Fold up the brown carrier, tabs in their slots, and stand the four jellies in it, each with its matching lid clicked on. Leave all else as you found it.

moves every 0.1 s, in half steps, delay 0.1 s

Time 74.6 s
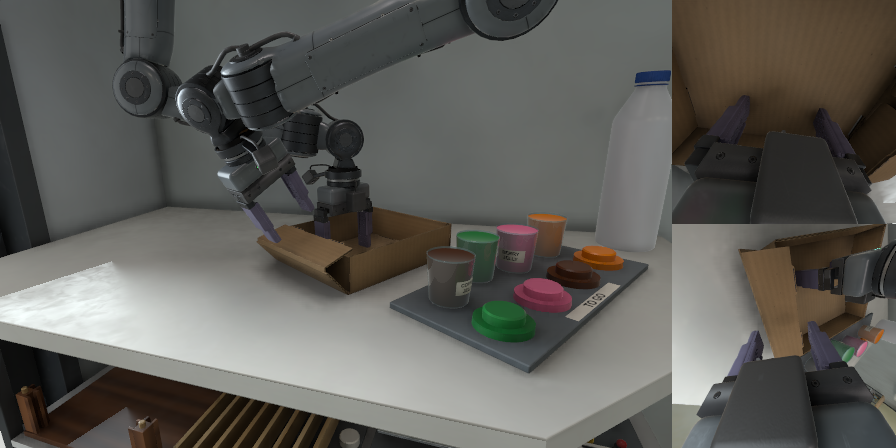C515 R484540402540586531568449553066e545466362 L505564435500600499421500438093e418485440

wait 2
R497498499
R496498500
R496498500
hold
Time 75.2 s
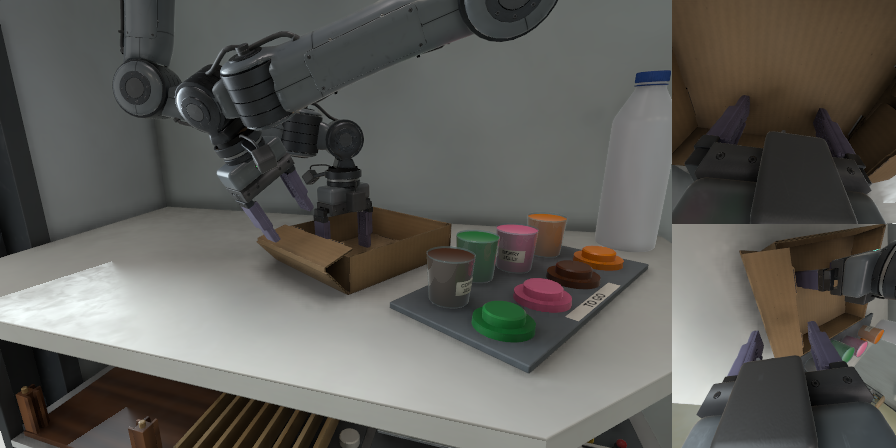C515 R483539402540586531568450553066e545467362 L505564435500600499421500438093e418485440

hold
R503524492498500501480
R508548488
R508552494
R509540505
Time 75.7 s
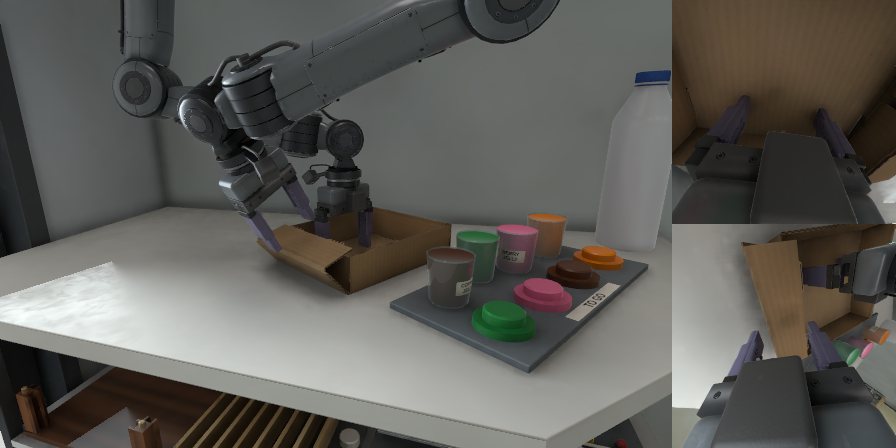C515 R484545401539587531568450554066e544468361 L505564435500600499421500438093e418485440

R514524511
R520510515
R522504519499498503500
R522504519498498505500
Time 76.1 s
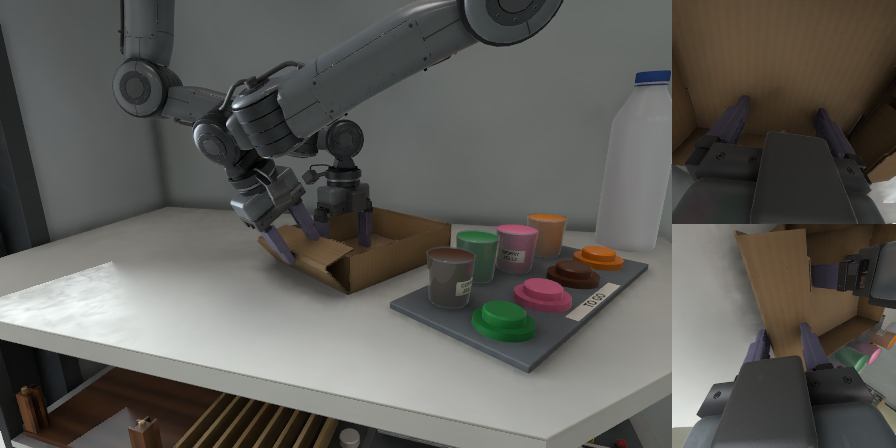C515 R488551403539587530568450554046e544468358 L505564435500600499421500438093e418485440

R516508517493500510500
R511514515487500515496
R508516512485500520500
R508518507484500523500
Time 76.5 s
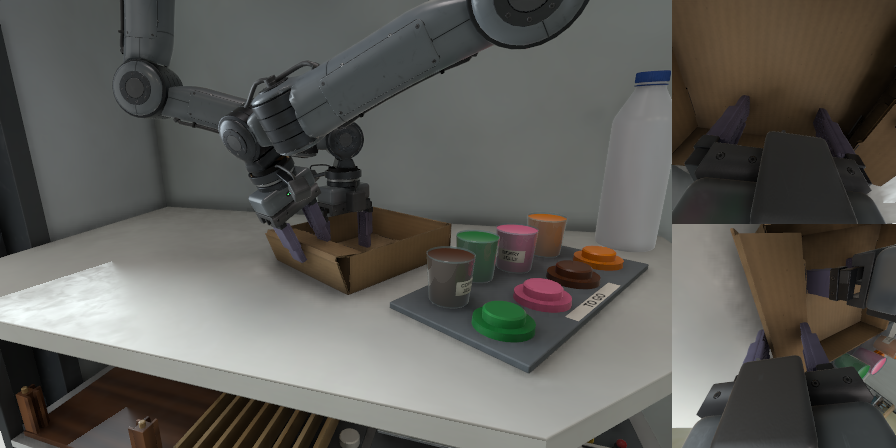C515 R491552407532591525571459557046e543472344 L505564435500600499421500438093e418485440

R505516502489500514500
hold
R499508498
hold
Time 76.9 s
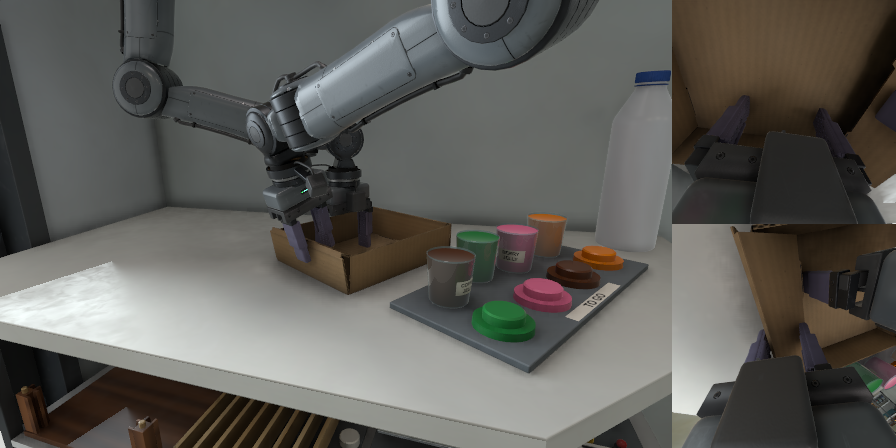C515 R493554408523596518575471560043e535477329 L505564435500600499421500438093e418485440

hold
hold
hold
hold
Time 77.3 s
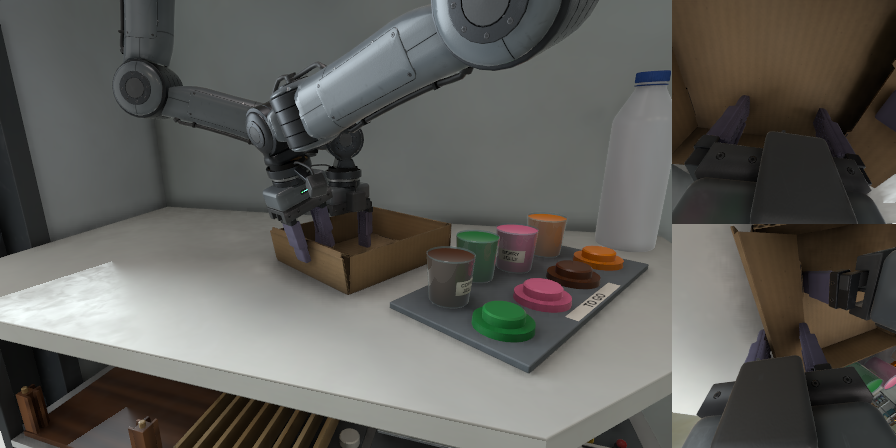C515 R493554408523596518575471560043e535477329 L505564435500600499421500438093e418485440

hold
hold
hold
hold
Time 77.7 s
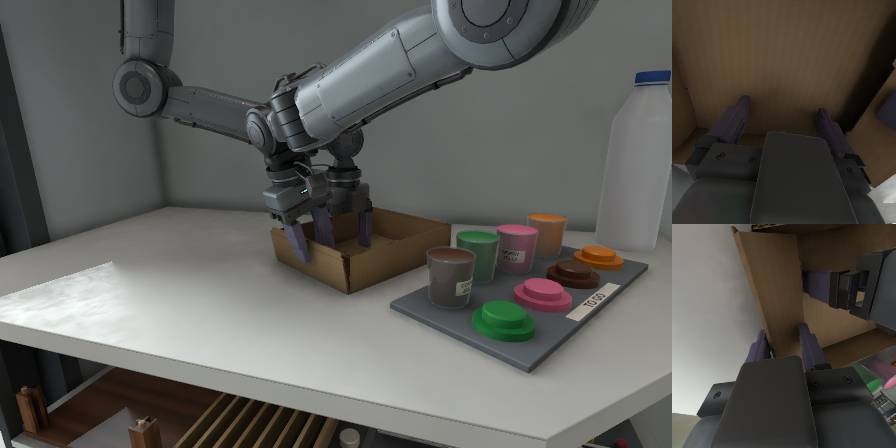C515 R493554408523596518575471560043e535477329 L505564435500600499421500438093e418485440

R498512501493500510492
R498520501484500518490
R495520498483500521489
R489516496483500521500
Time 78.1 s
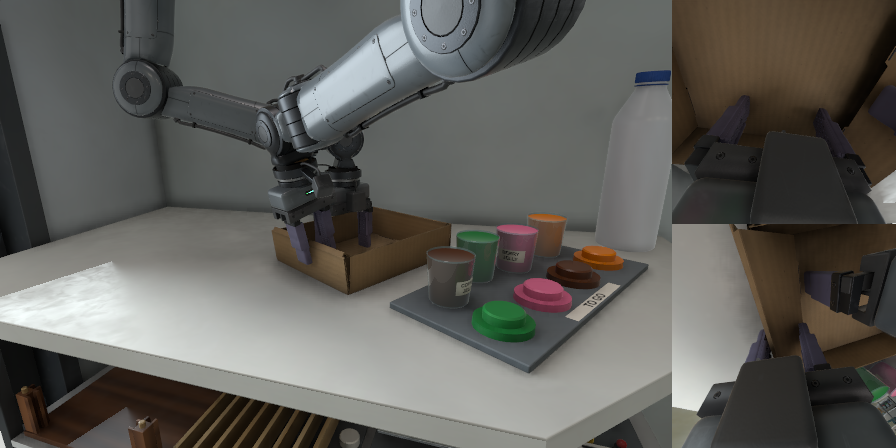C515 R493556408516598513576479561042e525480323 L505564435500600499421500438093e418485440

R492514497484500518497
R491510495488500517496 L490518502
R492504497493500510500 L494504501
R495500498497500503473 L498482501
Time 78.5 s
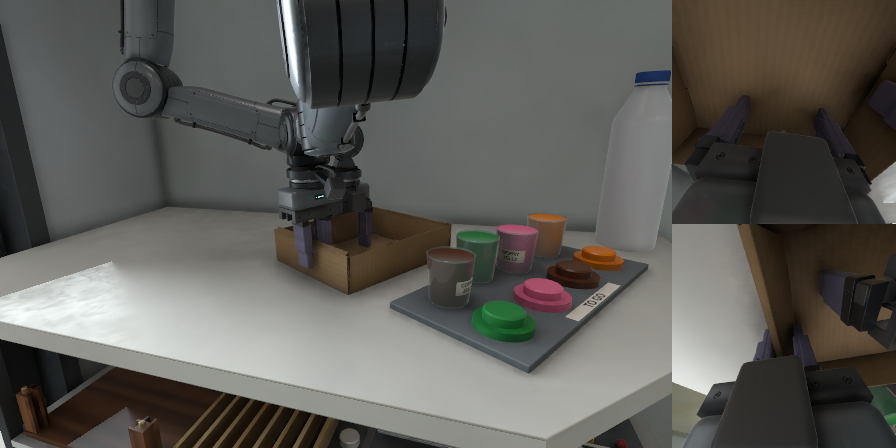C515 R492559407501600501578498563027e503484319 L505564435500600499421500438093e418485440

R497500499 L504448500499500498500
R497500499498502501500 L504424500497500497500
R495500498491500509500 L488418503494500496500
R492500497486500517500 L471422504492498493500
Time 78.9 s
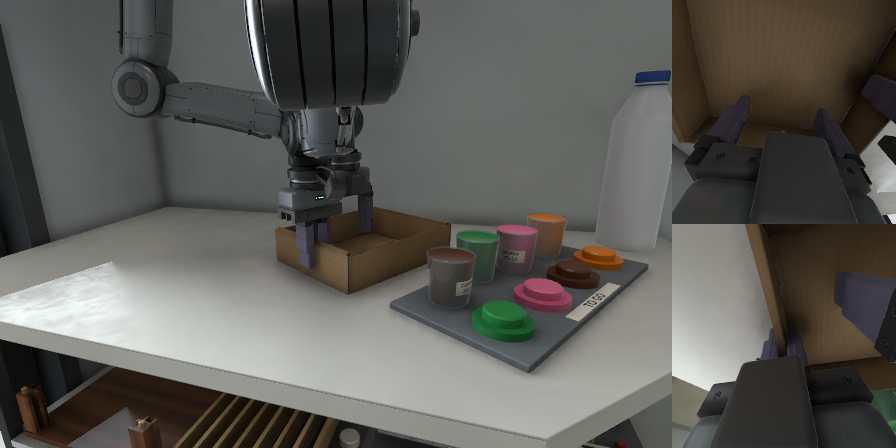C515 R491559406499600499578501562013e500485320 L506554435501600499421500438094e416485442

R491504495489500514500 L445454501490498493500
L427488494491500495500
L433506480
R496504495494500507500 L452508476499500498500
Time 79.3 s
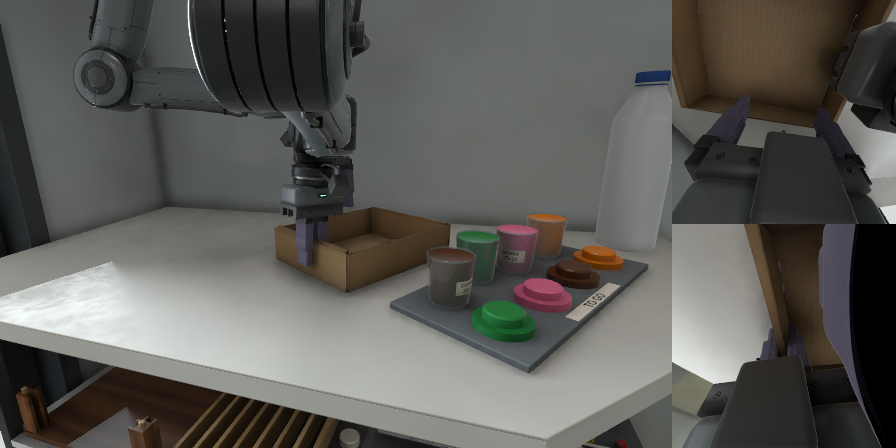C515 R490559406493600495578509562014e492485322 L495543435506599492422500438094e402480435

L475506485
hold
hold
L499500498
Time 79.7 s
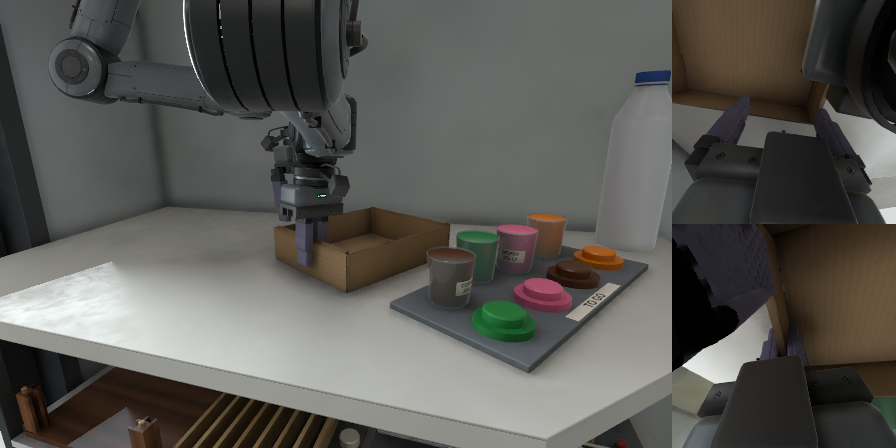C515 R490558406493600494578509562014e491485322 L488544431507599492422500438094e395477435

hold
L500502500
L498512501
L497522499
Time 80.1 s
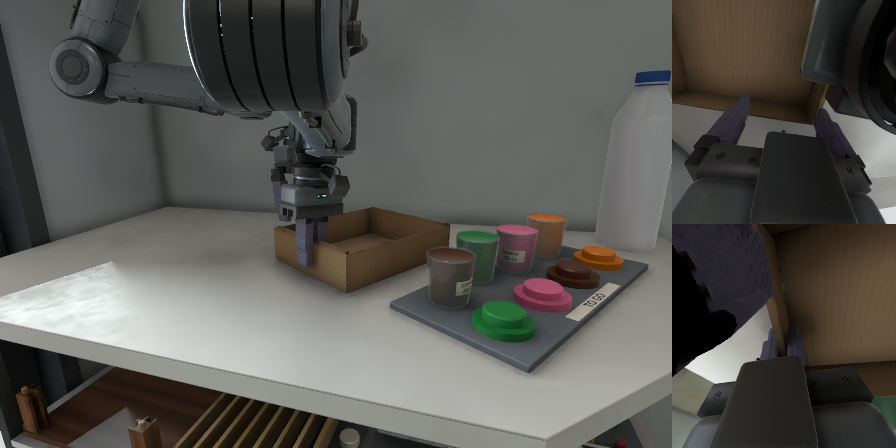C515 R490558406493600494578509562014e491485322 L488544431507599492422500438094e395477435

R497506497490500511500 L497526497
R496510495484500518500 L496526500
R494510496480500524500 L494526501
R493508494478500528500 L492526502
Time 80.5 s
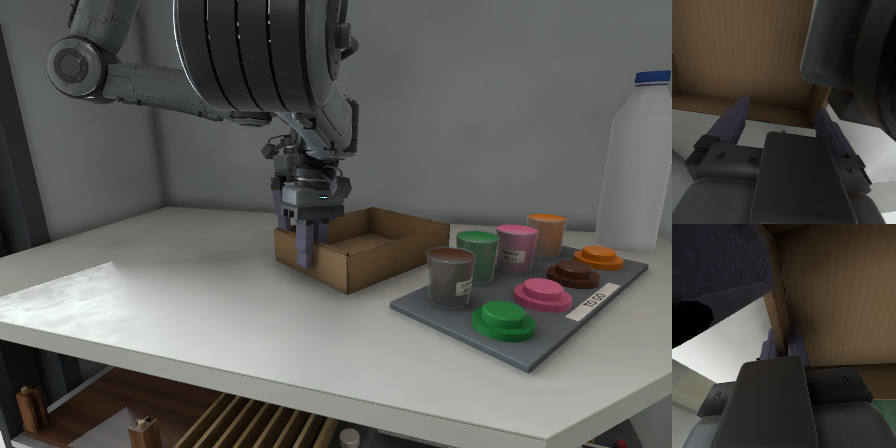C515 R490559405490599492577513562016e488485323 L488548431506599491422500438094e396477433

R494508496481500522500
L491522500
hold
hold
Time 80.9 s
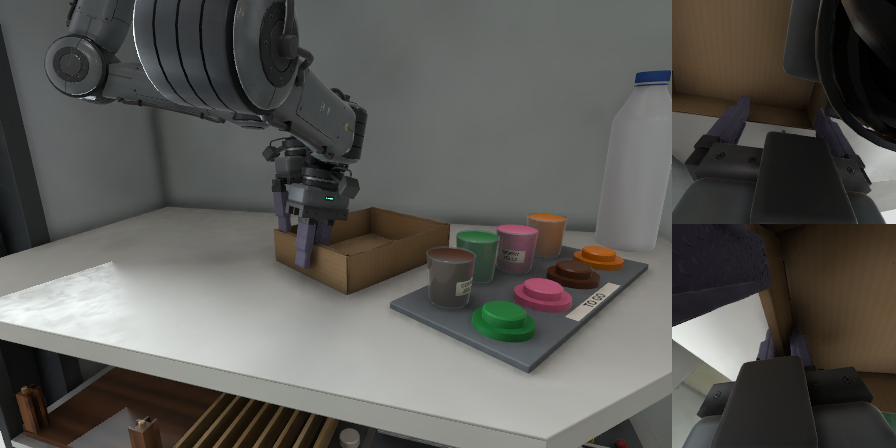C515 R490559405482597485576524561021e481485329 L488549431505599490422498438093e396477431

R497508497492500510524
hold
hold
L491520500505500496500
hold
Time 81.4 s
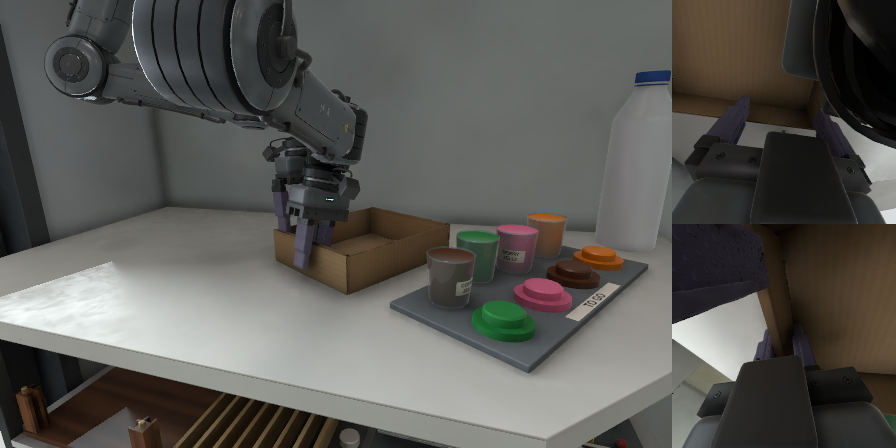C515 R490560404480597484575525561034e480485330 L488549431505599490422497437093e397477430

hold
L494520501
hold
hold
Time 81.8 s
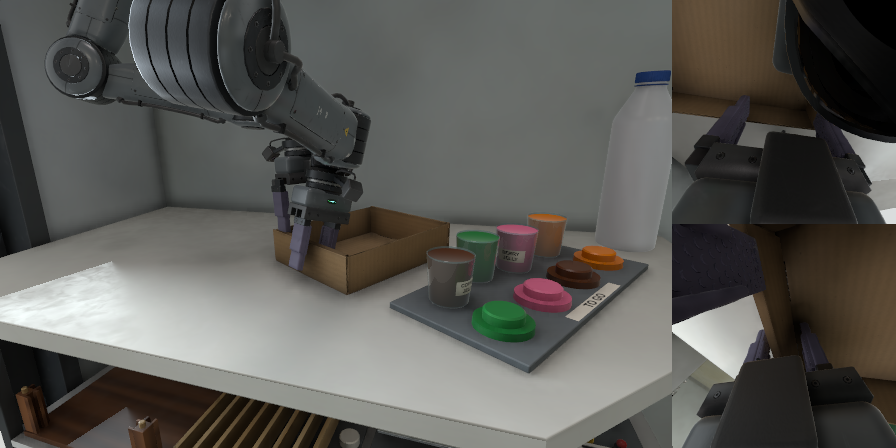C515 R489560405477596482575529560045e478485333 L488549431504599490422497437094e397477431

hold
hold
hold
R498502496
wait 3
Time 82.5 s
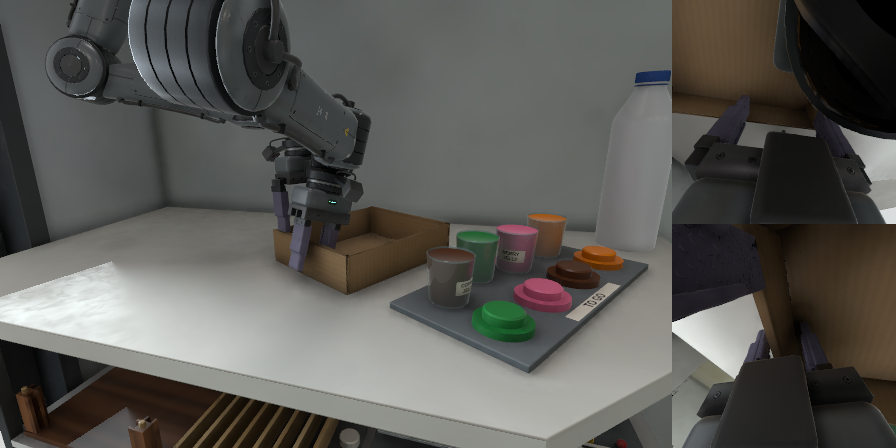C515 R489561405477596482575529560045e478484333 L488549431504599490422497437094e397477431

R500494500504500494500 L498494501
R501488502508500488500 L504470500
R502486504514500483500 L517462508
R506486504517500479500 L524472518
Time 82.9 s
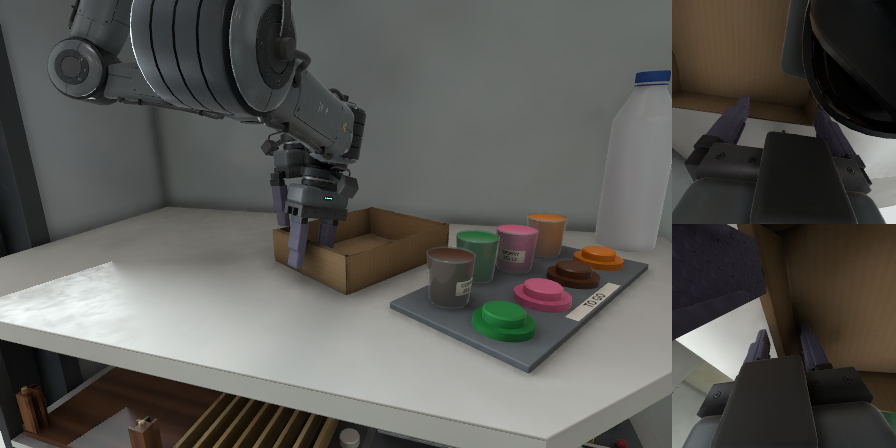C515 R489559405483598486576522561045e481485329 L488545431506599491422499437094e396478434

R505486502519500478500 L523480516
R503488503519500478500 L520482515
R502496499512500488500 L511488510
L506496504
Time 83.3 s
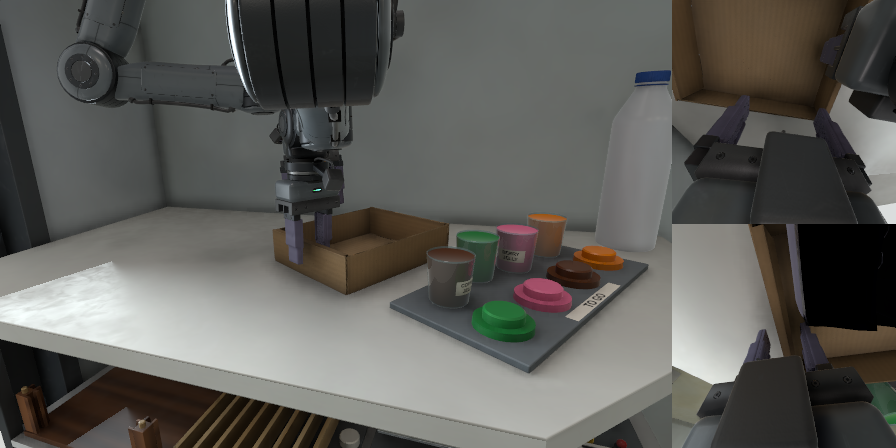C515 R490556405500600499578501563045e498485319 L493540434507599492422500437094e399479435

hold
R498500501
L500502500
hold
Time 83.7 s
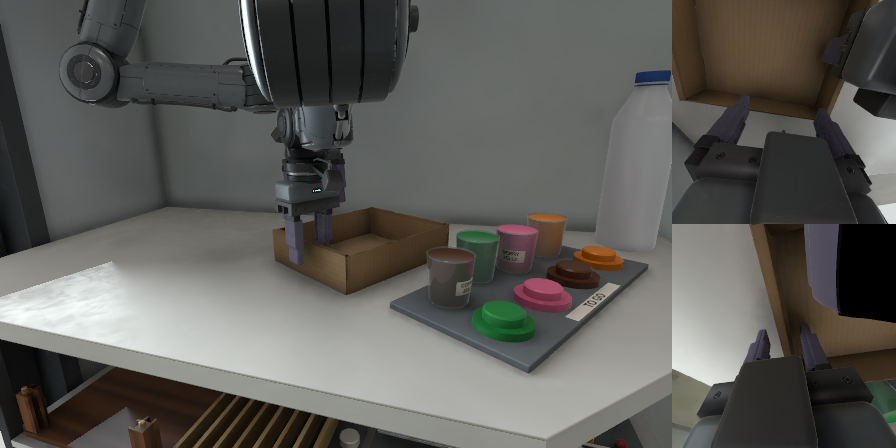C515 R490556405500600500578500563045e500484318 L493540435507599492422500437094e399479435

R501500502 L497502499
L497502499
hold
hold
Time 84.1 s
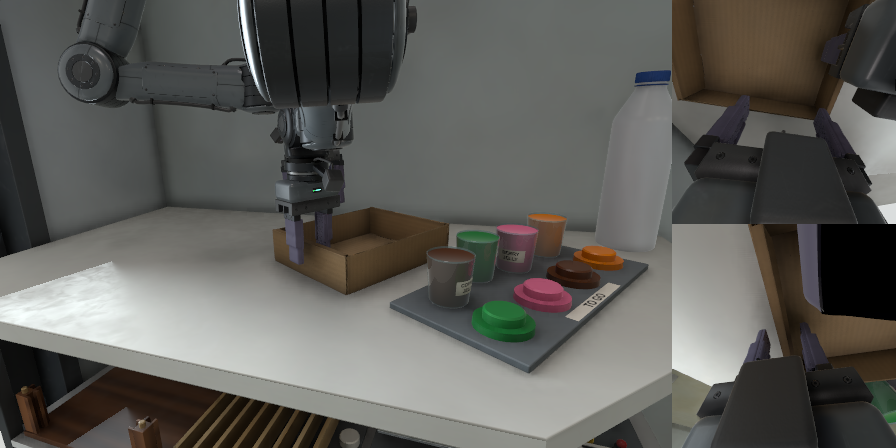C515 R490556406500600500578500563045e500484318 L493541435507599492422500437094e399479435

hold
R501474502 L489490525503500501500
R501450502 L479476554504500505500e489496505
R498450501 L470468573504500505500e488494499
R503458497499504498500 L466464580504500505500e487494491
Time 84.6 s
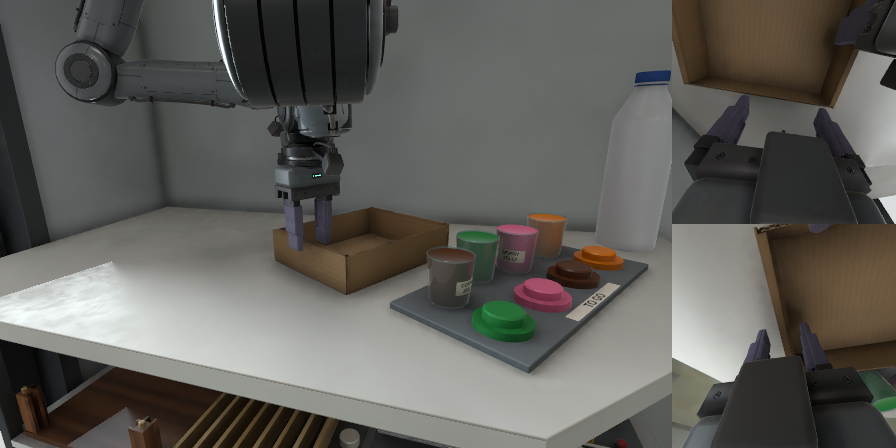C515 R490549406499600500578500563045e497484317 L489537443505600494422500438094e398479435

R515462489499518498500 L466464580506500504500e490494489
R528466478500534500500 L469466576507502506500
R538478467500548500500 L476472562507500506500
R547490463500556500518 L483480545506500504500
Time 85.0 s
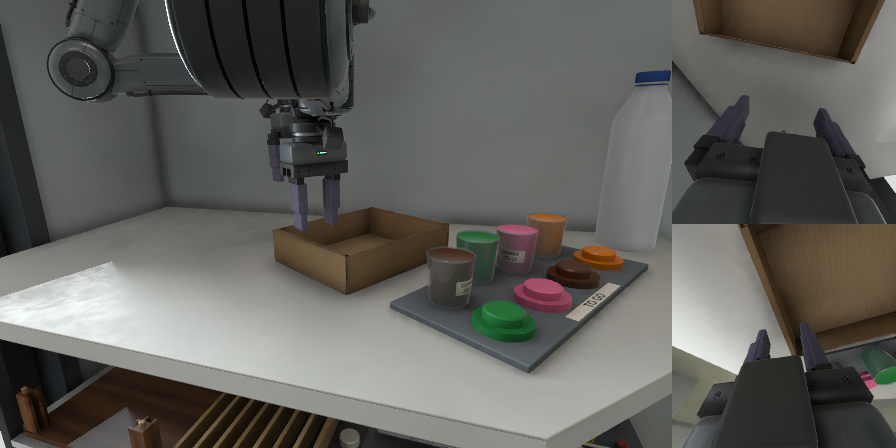C515 R495541402500600500588500547045e492483314 L482529459502600498422500438094e396477433

R552496460500558500500 L489490525
R551498459500560500500 L497498508
R550498459500560500500
R550498459499558498500
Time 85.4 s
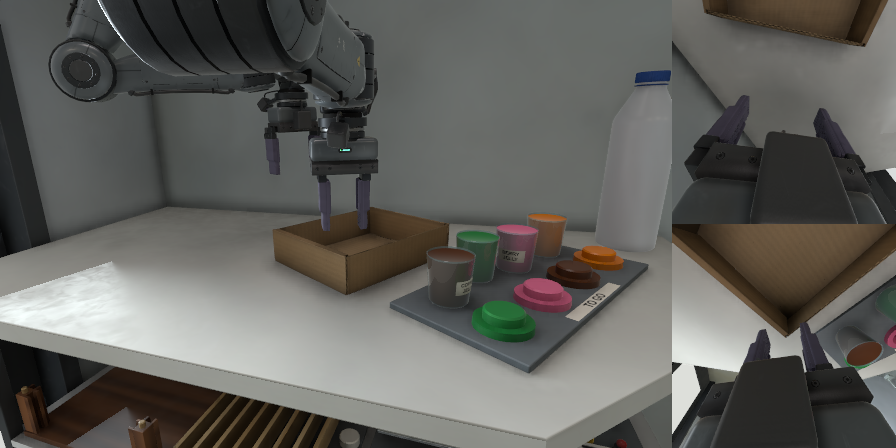C515 R506540393499600500600501503052e487480306 L480527464500600500422500438094e396477433

R550498459499558498500
R552496460500558500500
R551498459500558500500
R551498459500558500500
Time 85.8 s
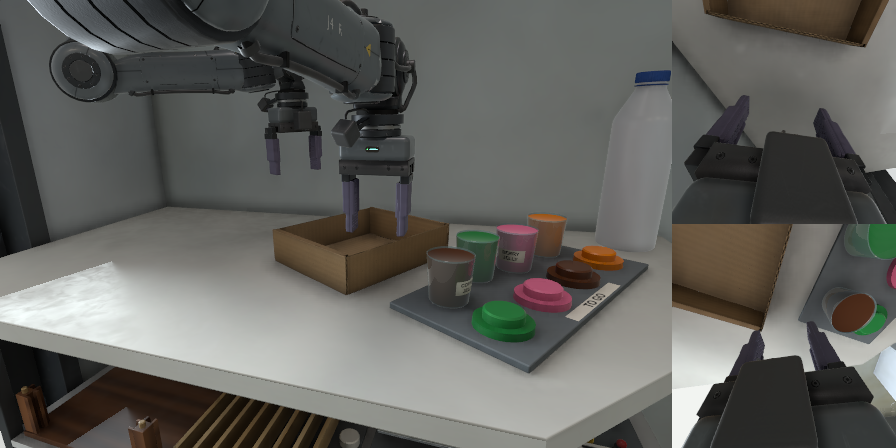C515 R517539384499600500591501459063e480478302 L480527464500600500422500438094e396477434

R552498460499558498500
R550498461497558499500
R552498460498558501500
R550498461500558500500
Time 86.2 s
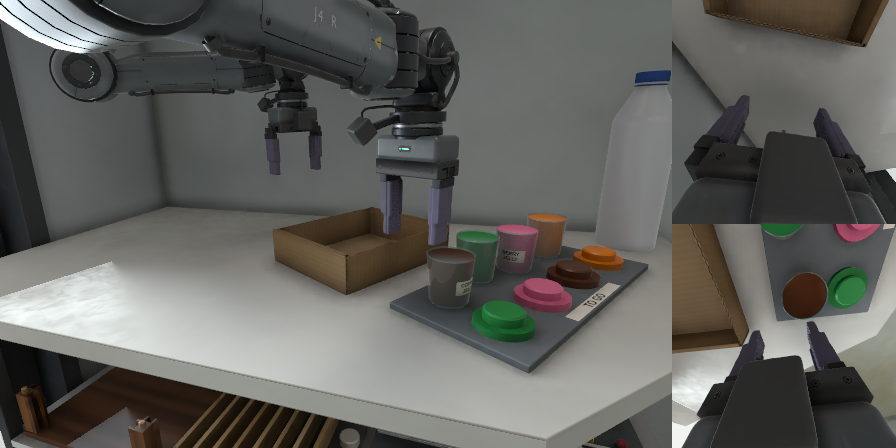C515 R529539375499600500564500423063e472477305 L480527464500600500422500438094e396477434

R550498459499558498500
R551498459499558498500
R550498461500558500500
R547498463500558500500
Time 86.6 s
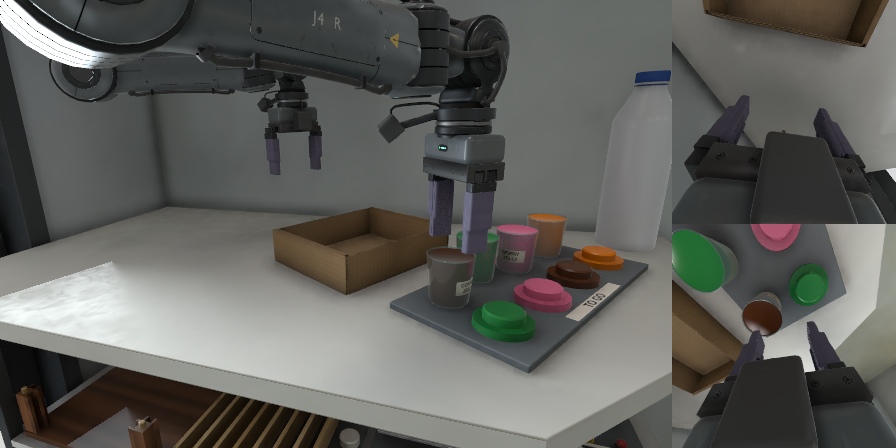C515 R540538366499600501523501403063e467478312 L480527464500600500422500438094e396477434

R542496467499558498500
R535498471497560499500
R529498478498558501500
R523500483500554500500
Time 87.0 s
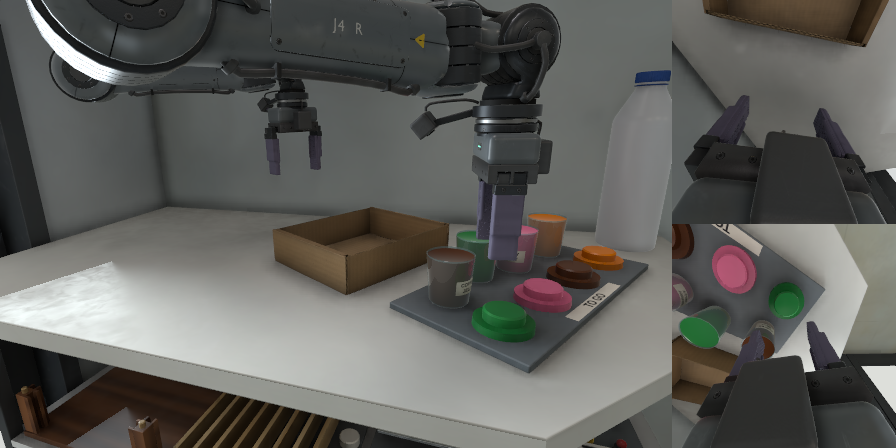C515 R549538359500600500477500403063e469480318 L480527464500600500422500438094e396477434

R512500492500532500500
R501500497500510500500
hold
hold
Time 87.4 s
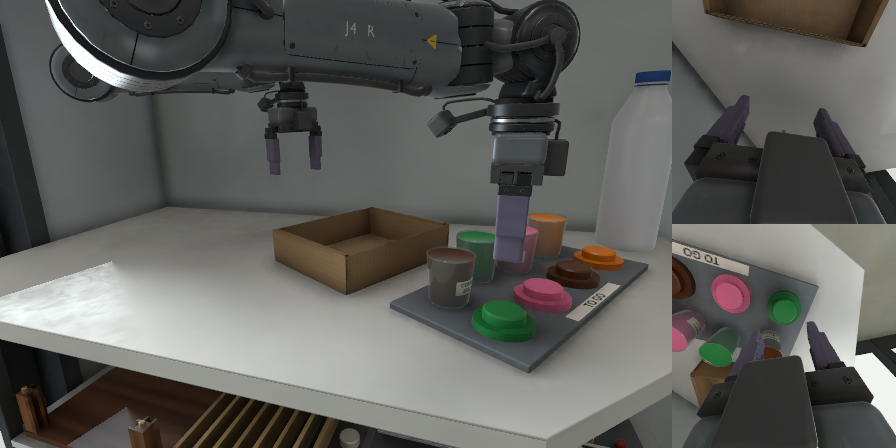C515 R551537357500600501458500409063e471481319 L480527464500600500422500438094e396477434

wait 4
L500498500
hold
hold
hold
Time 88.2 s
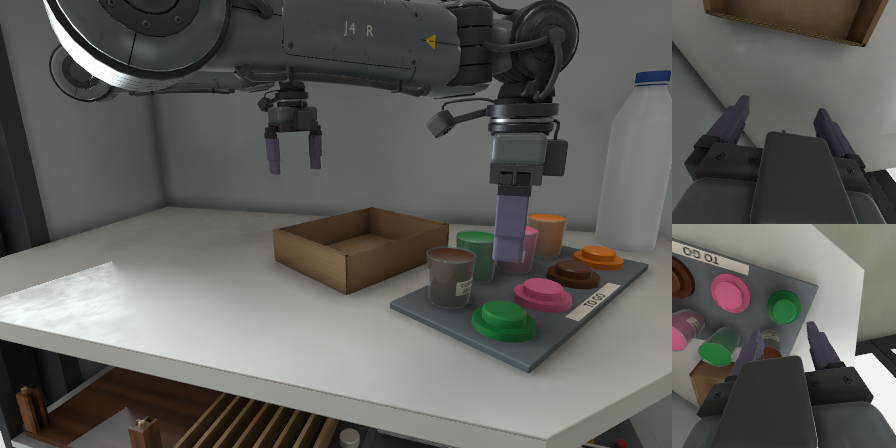C515 R551537357500600501458500409063e471481319 L480527464500600500422500438094e396477434

R502526499
R502554499
R500572500
R500578500
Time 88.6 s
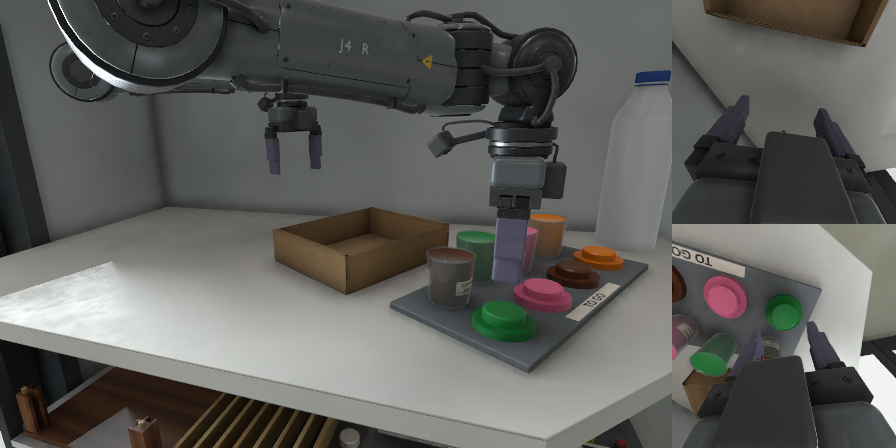C515 R551545357499600501458500409063e469481323 L480527464500600500422500438094e396477434

R500568500
R500550500
R502526499
hold
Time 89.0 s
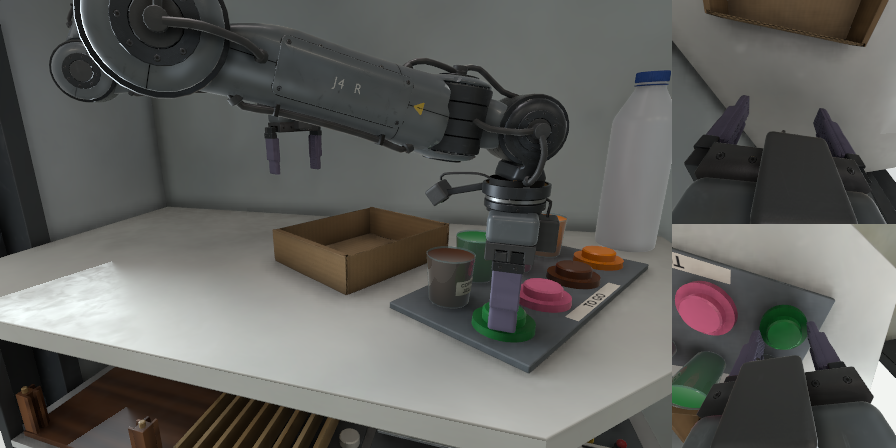C515 R551559357499600501458500409063e468482332 L480527464500600500422500438094e396477434

hold
R499498498500502500482
hold
R500500500
hold
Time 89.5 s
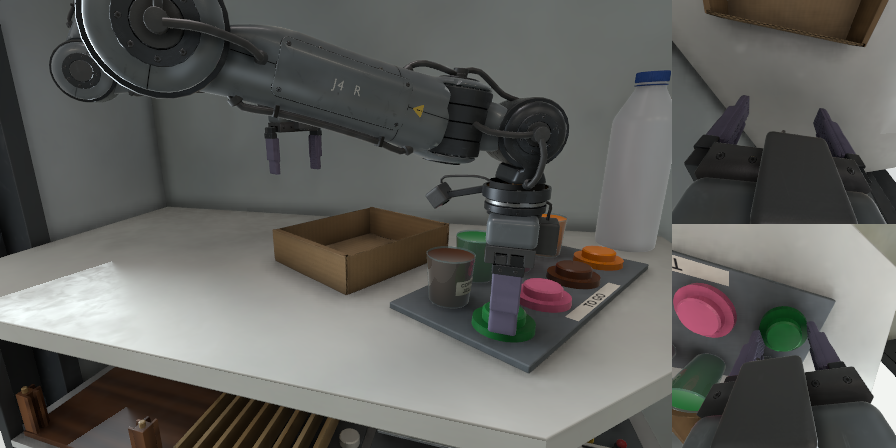C515 R551559357500600501457500410062e468482333 L480527464500600500422500438094e396477434

hold
hold
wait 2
R500480500499496498500
R500454500500492500500
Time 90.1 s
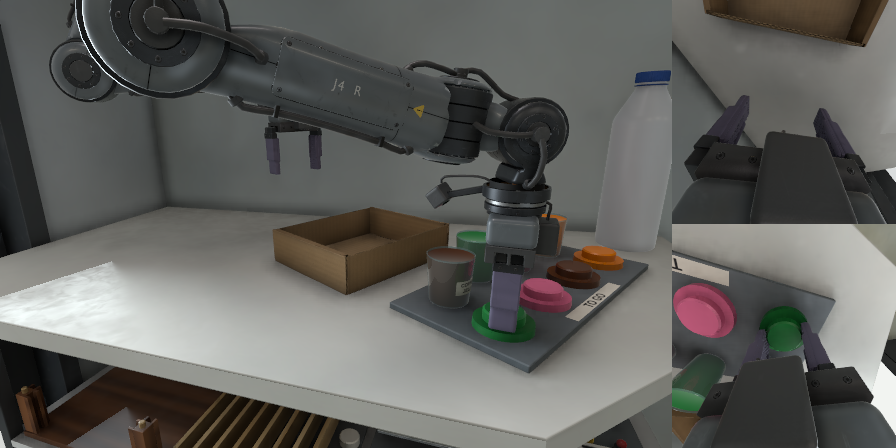C515 R551559357499600501457500410048e468482333 L480527464500600500422500438094e396477434

R499432498500492500500
R502420504500492500500
R505418520500492500500
R513424538501492502500
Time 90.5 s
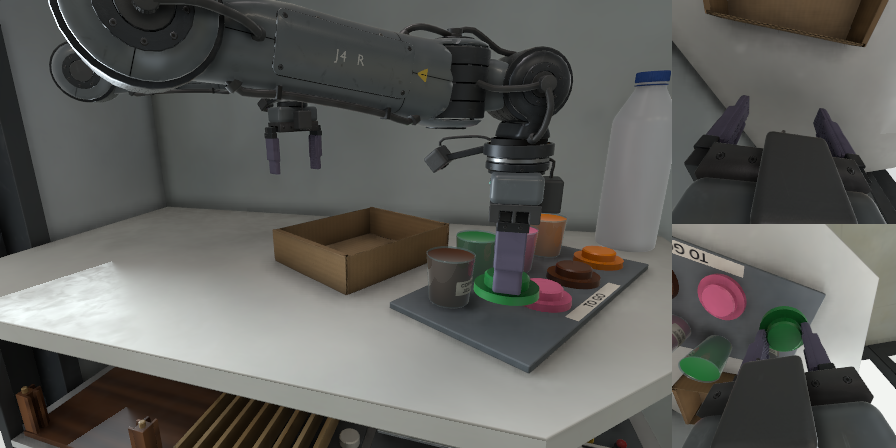C515 R551545357500600500463500407048e469481323 L480527464500600500422500438094e396477434

R521454565501492502500
R529482586500492500500
R530496594500492500500
R531500591500492500500
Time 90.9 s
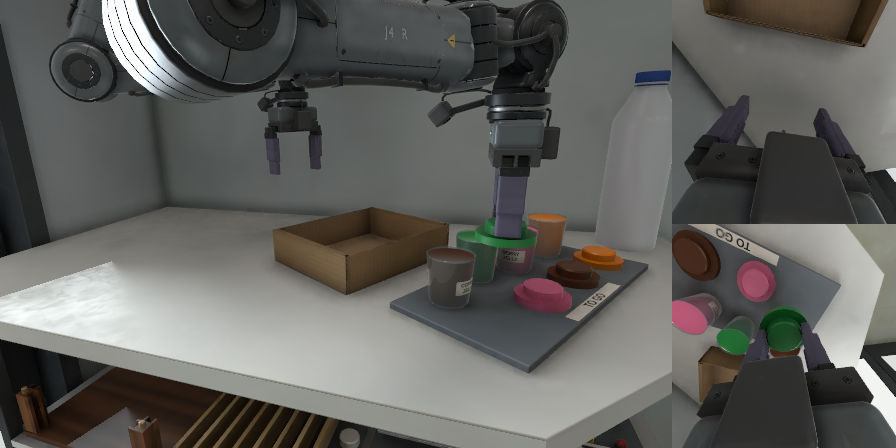C515 R555534371500600500469500405048e483484319 L480527464500600500422500438094e396477434

R529502586500492500500
R525504577502492499500
R516510554503494501500
R510514531501494502500
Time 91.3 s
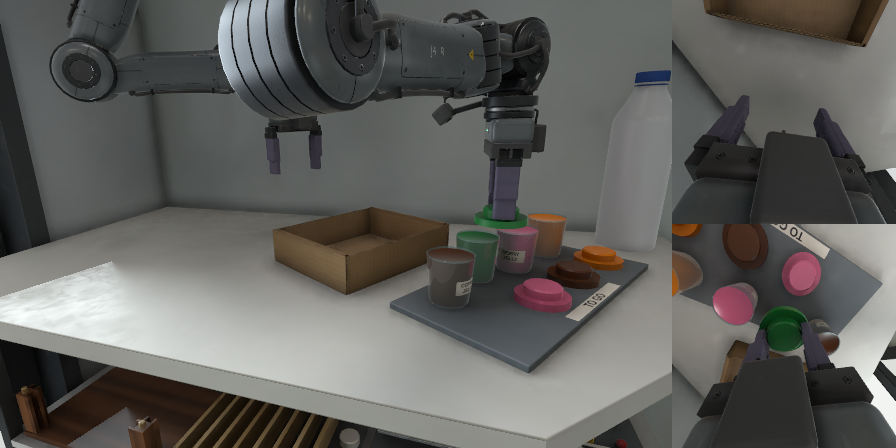C515 R562535390500600500474500403048e497486329 L481527464500600500422500438094e395477434

R504510514500496500500
hold
hold
hold
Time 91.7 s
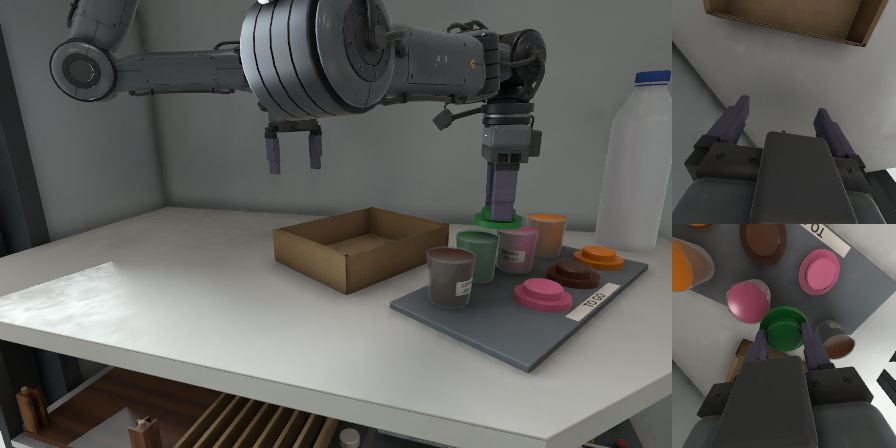C515 R563537394500600500477500403048e499486332 L480527464500600500422500438094e396477434

hold
R484504503
R469508505
R467514504
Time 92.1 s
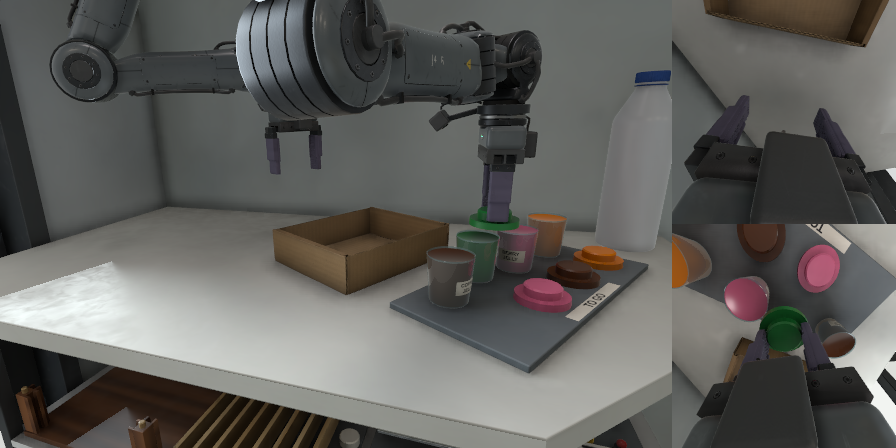C515 R560537395500600500477500403048e498486332 L481527464500600500422500438094e396477434

R476516505
R486518504
R495518503
R500520500
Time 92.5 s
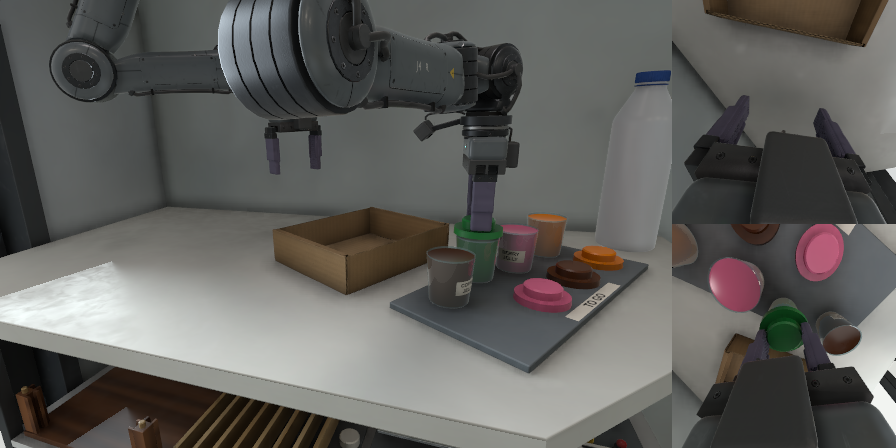C515 R556541395500600500477500403048e495486330 L480527464500600500422500438094e396477434

R499522498
R497522497
R496524495
R495526494
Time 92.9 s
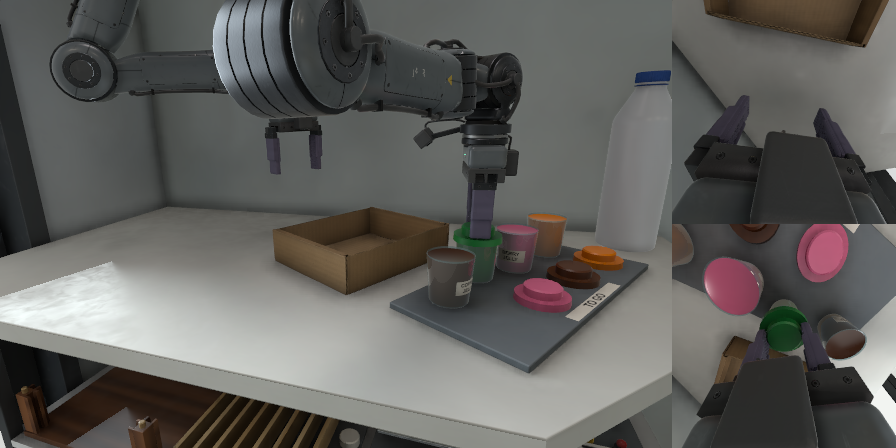C515 R556544395500600500477500403048e494486331 L481527464500600500422500438094e396477434

hold
hold
R497506497
R497486499498498501500
R498462501500492500500
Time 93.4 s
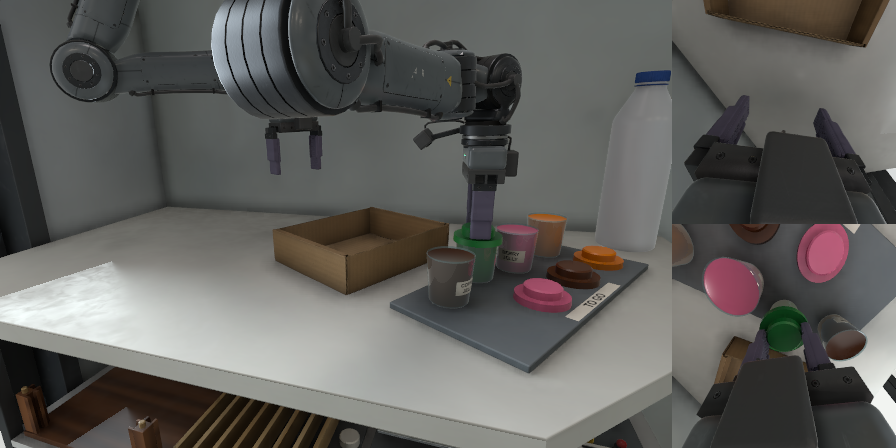C515 R556544395500600501477501403048e494486331 L481527464500600500422500438094e396477434

R498440505500486500500
R474434516500484500500
R447438529500484500500
R425456537500482500500
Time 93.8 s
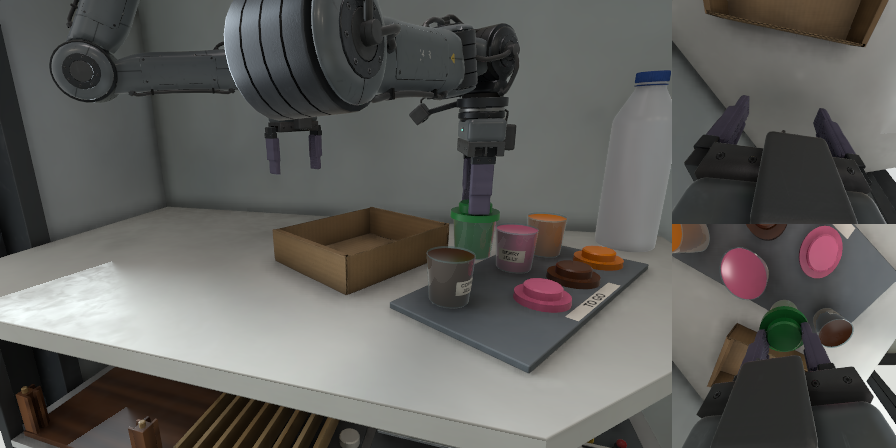C515 R553533397500600500486500401048e497486328 L481527464500600500422500438094e396477434

R416474543501482502500e501500493
R412486547501484502500e499500503
R409492551500484500500
R408498549500484500500
